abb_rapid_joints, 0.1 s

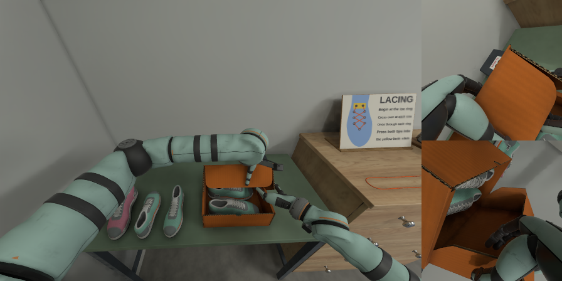R joints 18 52 -30 122 42 -19 -62, 496 -145 964, 97 13 -20, -12 99 4, 37, tips 13 14 104, 17 59 105, 4 67 103. L joints 90 23 -69 90 87 -103 109, 505 -74 1004, -9 0 -100, -99 14 8, 81, tips 12 8 104, 18 -88 105, 3 -90 106. Torso joints 260. Base. Camera 140 10 1403, 81 12 -58, 13 -99 -2
T_ROB_R: MoveAbsJ [18.4,52.0,-30.0,122.2,41.5,-19.0,-62.2], vmax, fine, tool0;
T_ROB_R: g_MoveTo 36.8;
T_ROB_R: Set_thumb [12.8,13.5,104.1];
T_ROB_R: Set_index [17.5,59.2,105.0];
T_ROB_R: Set_middle [3.5,66.6,103.4];
T_ROB_L: MoveAbsJ [90.2,23.2,-68.6,90.1,86.7,-102.8,109.0], vmax, fine, tool0;
T_ROB_L: g_MoveTo 80.6;
T_ROB_L: Set_thumb [12.0,8.1,104.0];
T_ROB_L: Set_index [17.7,-87.7,104.7];
T_ROB_L: Set_middle [3.1,-89.6,105.5];
Set_torso [259.9];
Set_base [0.0,0.0,0.0];

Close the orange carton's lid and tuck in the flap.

T_ROB_R: MoveAbsJ [17.0,52.4,-29.4,123.5,41.2,-19.1,-61.9], vmax, fine, tool0;
T_ROB_R: g_MoveTo 36.1;
T_ROB_R: Set_thumb [12.7,17.1,104.1];
T_ROB_R: Set_index [17.4,60.1,105.1];
T_ROB_R: Set_middle [2.5,72.3,103.9];
T_ROB_L: MoveAbsJ [90.0,23.2,-68.7,90.1,86.2,-102.5,108.9], vmax, fine, tool0;
T_ROB_L: g_MoveTo 69.6;
T_ROB_L: Set_thumb [12.7,3.5,104.9];
T_ROB_L: Set_index [17.8,-89.2,104.6];
Set_base [0.0,0.2,0.0];
